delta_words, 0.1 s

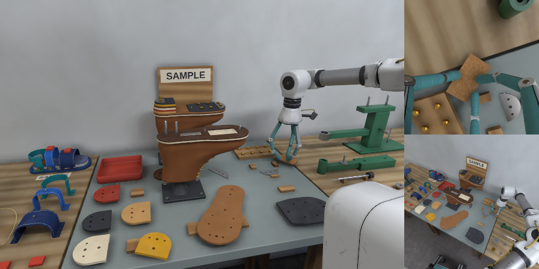R 319 458 887, 1 100 0, -60 0 -80, 31, tips 0 -28 199, 12 8 196, -17 17 198. Base. Camera 485, 0 38 93, 100 0 0

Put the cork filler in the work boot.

R left 11 up 30 near 11 ccw 3 close 15t500510498i500500500m506490498 B500500500
